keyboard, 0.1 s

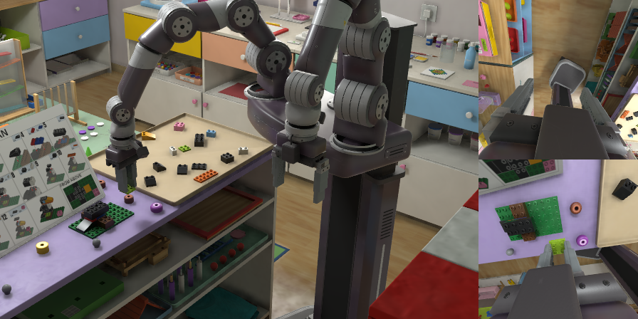R -297 914 1632, 2 100 1, 58 -2 81, 24. L 135 702 1249, 0 100 0, -76 0 65, 94. Base. Camera 1777, 1 45 89, 100 -1 0

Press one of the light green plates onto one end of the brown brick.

R> a13 f3 s15 x11
